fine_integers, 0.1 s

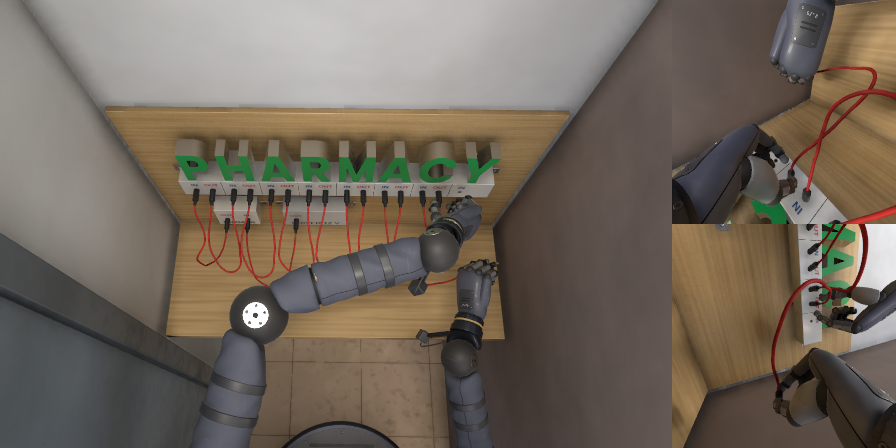R 560 -305 168, 63 -63 -45, 74 31 60, 2, tips 13 33 124, 16 56 126, 6 45 63, -10 43 56, -22 41 51. L 643 -191 302, 82 22 -53, 0 92 38, 11, tips 15 -28 124, 16 -65 125, 6 -44 73, -10 -41 64, -22 -40 58. Base. Camera 190 21 1287, 39 1 -92, 2 -100 0
55982,-30526,16760,14054,14745,-363,165,1326,3345,12427,1597,5553,12628,616,4466,6260,-1022,4289,5584,-2201,4143,5079,64301,-19091,30238,2183,21486,4297,1093,1508,-2849,12444,1557,-6453,12521,634,-4431,7274,-958,-4082,6369,-2159,-4033,5831,0,0,0

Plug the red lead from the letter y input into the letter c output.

55965,-30531,16767,14055,14744,-362,0,1502,4428,12132,1787,4557,12301,613,4467,6250,-1036,4315,5575,-2138,4160,5153,64315,-19100,30331,2178,21484,4300,1030,1511,-2897,12450,1545,-6483,12522,635,-4323,7410,-958,-4079,6592,-2158,-3932,5897,10,0,6
